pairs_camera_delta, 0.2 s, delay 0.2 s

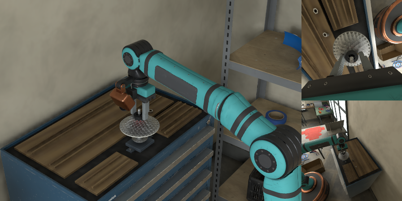R -39 44 1732, 1 85 52, 73 35 -58, 46. Camera 1073, -1 -85 -52

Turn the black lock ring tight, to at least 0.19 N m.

position x=+0 y=+0 z=+0 rotation rx=-0.2 ry=+0.0 rz=-0.2 grip=-40
